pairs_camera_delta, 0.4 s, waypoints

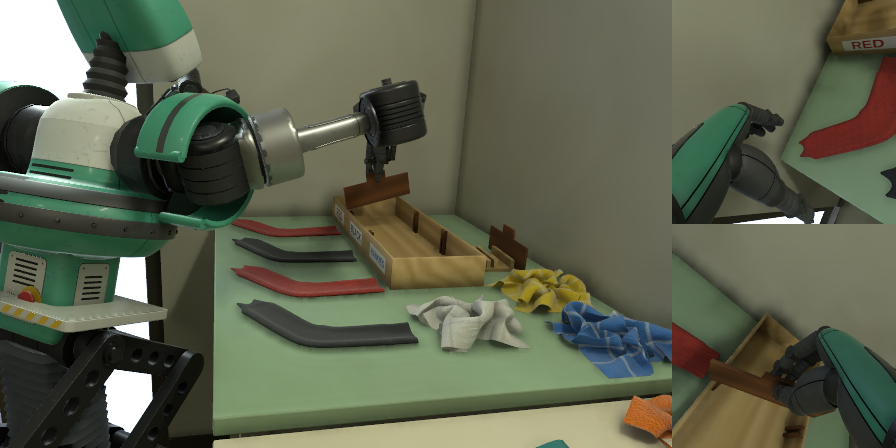R 96 -117 1315, -7 95 31, -30 -32 90, 0, tips 13 38 124, 25 51 124, 4 52 126, -10 43 56, -22 42 51. L -268 -139 1302, -4 96 26, -43 22 -88, 96, tips 15 12 123, 21 -106 124, 4 -106 125, -13 -107 122, -28 -104 102. Base. Camera 377, 4 -96 -26

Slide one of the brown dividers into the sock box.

R: position x=+9 y=+5 z=+4 rotation rx=-0.9 ry=+2.0 rz=+3.6 thumb thumb_x=+3 thumb_y=+27 thumb_z=-12 index index_x=-4 index_y=-12 index_z=-6 middle middle_x=+1 middle_y=-15 middle_z=-9 ring ring_x=+0 ring_y=-1 ring_z=+0 little little_x=+0 little_y=+0 little_z=+0 | L: position x=+0 y=+0 z=+0 | base forward=+0 left=+0 turn_left=+0.0
